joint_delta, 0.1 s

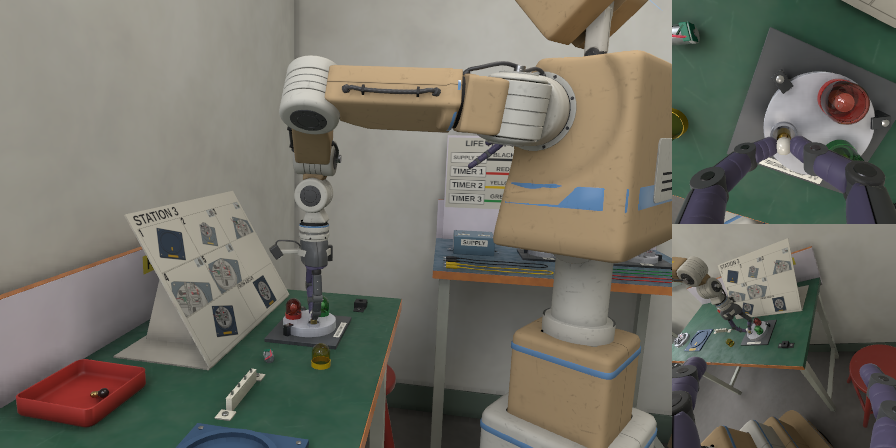R joints 48 74 -14 137 -59 19 -142, 349 -200 366, 38 78 -50, 67 -60 -44, 126, tips 0 -74 146, 0 74 147. L joints 100 43 -125 98 -60 2 -68, 385 345 56, 0 0 -100, 85 -52 0, 8, tips 0 12 145, 0 -12 146. Torso joints 530. Base. Camera -322 958 395, 71 -68 -17, -69 -73 1

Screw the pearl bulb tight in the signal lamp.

R498501500501501500499500 L502499495504503499204492t500478489i500532481 B500500500
